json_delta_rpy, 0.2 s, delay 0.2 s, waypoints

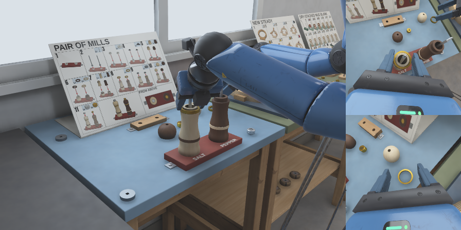R 584 -185 41, 46 54 -70, 76 -65 0, 73. L 395 137 145, 61 -36 -71, -51 -86 0, 47. Base. Camera -141 687 422, 68 -63 -38, -67 -74 0

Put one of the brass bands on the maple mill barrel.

{"right": {"position": {"x": -0.6, "y": 0.6, "z": -0.3}, "rotation": {"roll": 0.0, "pitch": 0.0, "yaw": 0.3}}, "left": {"position": {"x": -0.1, "y": 0.8, "z": -1.4}, "rotation": {"roll": 0.0, "pitch": 0.4, "yaw": -0.2}, "grip": 0.75}, "base": {"forward": 0.2, "left": 0.0, "turn_left": 0.0}}
